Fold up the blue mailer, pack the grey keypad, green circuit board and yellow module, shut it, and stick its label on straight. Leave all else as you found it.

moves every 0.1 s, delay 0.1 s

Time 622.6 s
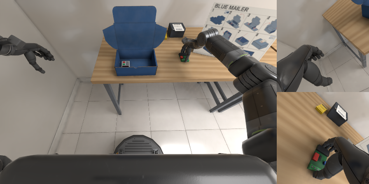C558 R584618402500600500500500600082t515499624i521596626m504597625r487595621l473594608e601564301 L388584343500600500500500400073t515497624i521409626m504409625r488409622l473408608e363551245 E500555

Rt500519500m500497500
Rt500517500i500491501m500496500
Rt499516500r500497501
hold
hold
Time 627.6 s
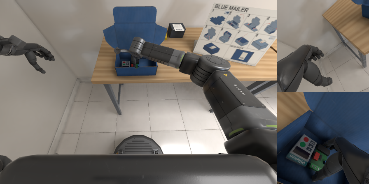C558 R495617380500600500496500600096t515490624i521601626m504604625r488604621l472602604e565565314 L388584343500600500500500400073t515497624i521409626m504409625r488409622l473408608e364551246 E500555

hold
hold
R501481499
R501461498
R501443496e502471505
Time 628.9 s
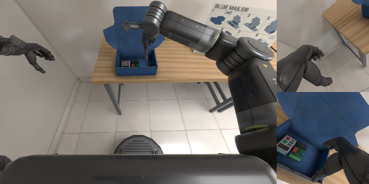C558 R515585372503600500499500600096t515489624i521604625m504604625r488605621l473601604e581550312 L388584343500600500500500400073t515497624i521409626m504409625r488409622l473408608e364551246 E500555

R581489484499503496500t501499499i500502499m500501500r500501500l499504498e558494470
R578490485500503496500t501499500e553496467
R574492486500502496500t500499500e548497465
R565492488499502496500t500499500m500501500e540497467
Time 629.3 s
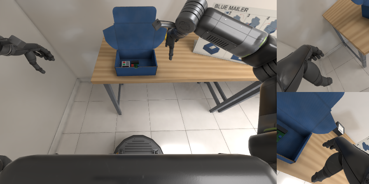C558 R545581367509600500502500600096t515488623i521601626m504605625r488606621l472604603e604548301 L388584343500600500500500400073t515497624i521409626m504409625r488409622l473408608e364551246 E500555

R553493490499502497500
R531495494
hold
R501499499
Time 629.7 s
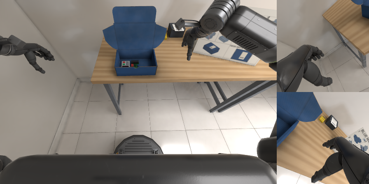C558 R563579363512599499504500600096t515488623i521601626m504606625r488606621l472604602e616547290 L387584343500600500500500400073t515497624i521409626m504409625r488409622l473408608e363551246 E500555

hold
hold
B502499500
B509498500
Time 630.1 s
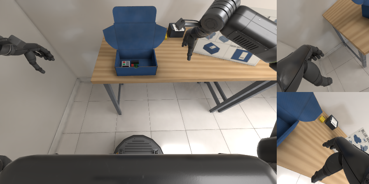C558 R563579363512599499504500600096t515488623i521601626m504606625r488606621l472604602e616547290 L388584343500600500500500400073t515497624i521409626m504409625r488409622l473408608e364551246 E500555

B520496501
B531494502
B540491502
B547490502
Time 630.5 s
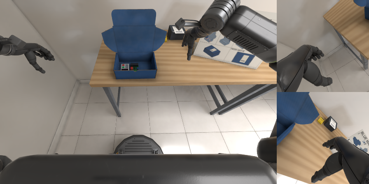C557 R563578364512599500504500600096t515488623i521601626m504606625r488606621l472604602e616547290 L388584344500600501500501400073t515497624i521409626m504409625r488409622l473408608e363551245 E500555

B554488503
B559487503
B560487503
B561487503
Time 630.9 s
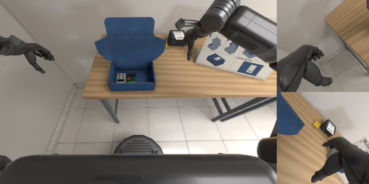C558 R563579363512599499504500600096t515488623i521601626m504606625r488606621l472604602e616547287 L388584343500600501500501400073t515497624i521409626m504409625r488409622l473408608e363551243 E500555

B561487503
B557488503
R501499499 B552489503
B547490502
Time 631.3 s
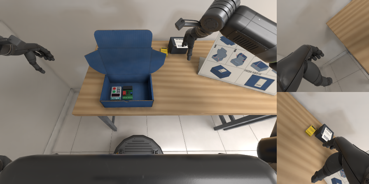C558 R562579363512599499504501600096t515488623i521601626m504606625r488606621l472604602e615547286 L388584343500600500500500400073t515497624i521409626m504409625r488409622l473408608e363551242 E500555

B540491502
B530494501
B519496501
B509498500
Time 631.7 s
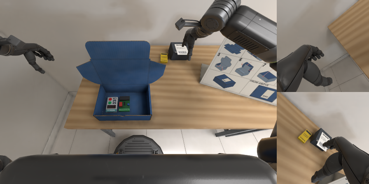C558 R562579363512599499504501600096t515488623i521601626m504606625r488606621l472604602e616547287 L387584343500600500500500400073t515497624i521409626m504409625r488409622l473408608e363550243 E500555

hold
hold
hold
hold
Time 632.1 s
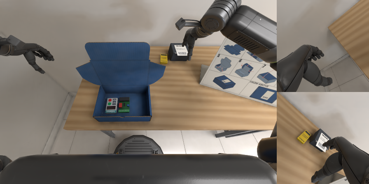C558 R563578363512599499504500600096t515488623i521601626m504606625r488606621l472604602e617547290 L388583343500600501500501400073t515497624i521409626m504409625r488409622l473408608e363550246 E500555

hold
hold
hold
hold
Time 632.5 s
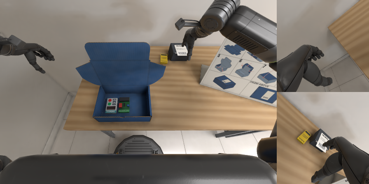C558 R563579363512599499504500600096t515488623i521601626m504606625r488606621l472604602e616547290 L388584343500600500500500400073t515497624i521409626m504409625r488409622l473408608e364551245 E500555

R483508517500502497500
R466518536500504494500
R454526550499505492500
R456529553500506491500
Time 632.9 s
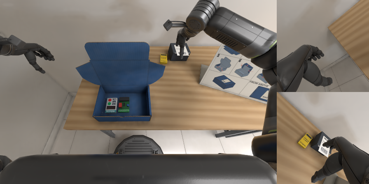C558 R554583373517599498507501600096t515488623i521601626m504606625r488606621l472604602e608548298 L388584343500600501500501400073t515497624i521409626m504409625r488409622l473408608e363551246 E500555

R468534548
R483537540501502497500e458511519
R496541533
R501540526
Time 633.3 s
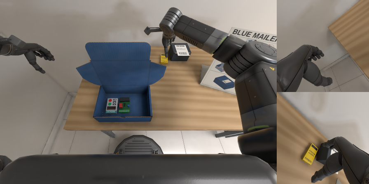C558 R544597390524597496512501599096t515488623i521601626m504606625r488606621l472604602e587551310 L388584343500600500500500400073t515497624i521409626m504409625r488409622l473408608e364551245 E500555

R502528516
hold
hold
hold
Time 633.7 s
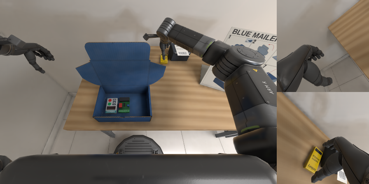C558 R544606396524597497512500599096t515488623i521601626m504606625r488606621l472604602e581556312 L388584343500600500500500400073t515497624i521409626m504409625r488409622l473408608e364551245 E500555

R502500499
R502506501
R502517503
R502523503
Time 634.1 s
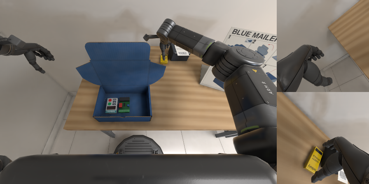C558 R544608396524597497512500599096t515488623i521601626m504606625r488606621l472604602e581556312 L388584343500600500500500400073t515497624i521409626m504409625r488409622l473408608e364551245 E500555

R502521502
R501516500
R500512499
R501508498
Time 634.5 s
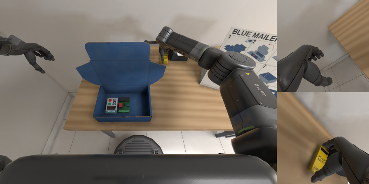C558 R544616397524597497512500599096t515488623i521601626m504606625r488606621l472604602e579561312 L388584343500600500500500400073t515497624i521409626m504409625r488409622l473408608e364551245 E500555

hold
R501500499i500506498
Ri500505498
Rt500505501i500497500m500495500r500494500l500497502
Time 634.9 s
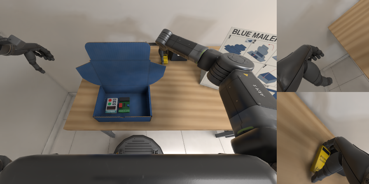C558 R544618397524597497512500599096t515488623i521604625m504606625r488606621l472604602e579562312 L388584343500600500500500400073t515497624i521409626m504409625r488409622l473408608e364551245 E500555

Ri500495501
Rt500504501i500498500m500495500r500495500l500496502
Ri500506498m500495500r500494500l501496502
Rm500495500
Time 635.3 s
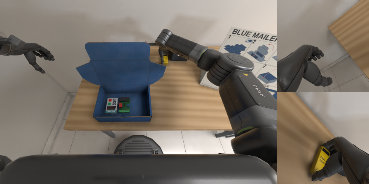C558 R544617397524597497512500599093t515491624i520597627m504600625r488600621l472600605e579562312 L388584343500600500500500400073t515497624i521409626m504409625r488409622l473408608e364551245 E500555

Rm500495500r500494500
Rm500495500r500494500l500498501
Rm500499500r500500501l500497501
Rt500508502i500501500m500499500r500502500l500498501
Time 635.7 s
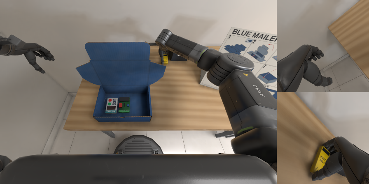C558 R544617397524597497512500599091t515492624i520600626m504596625r488593621l473597606e579562312 L388584343500600500500500400073t515497624i521409626m504409625r488409622l473408608e364551245 E500555

Rt500514502i500498500m500498500
Rt500516502i500496501m500496500
Rm500493500
Rt499512501i500494501m500490500r500497500l500499501
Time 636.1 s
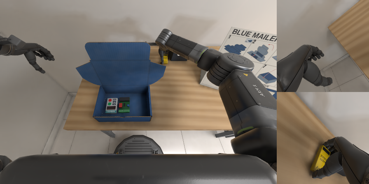C558 R544617397524597497512500599087t516497625i520600626m504598625r488596621l473596607e579562312 L388584343500600500500500400073t515497624i521409626m504409625r488409622l473408608e364551245 E500555

hold
hold
Ri500497501m501492500r500499500
hold
hold
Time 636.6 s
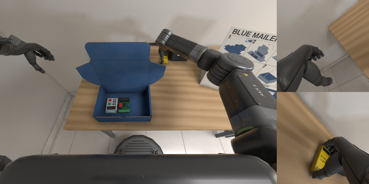C558 R544617397524597497512500599086t516496625i520599626m504597625r488594621l473595607e579562312 L388584343500600500500500400073t515497624i521409626m504409625r488409622l473408608e364551245 E500555

R501497499
R501493499
R501480499
R501466499
R501454498e503477502
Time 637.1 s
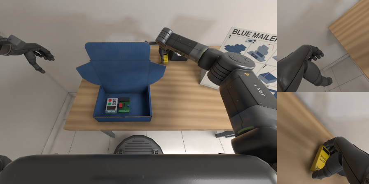C558 R544615397524597497512500599087t516496625i520599626m504597625r488594621l473595607e579561312 L388584343500600500500500400073t515497624i521409626m504409625r488409622l473408608e364551245 E500555

R502447495e506472501
R503443487500499500500e512471498
R505442478500498500500e519473495
R506439470500497500500e525473490
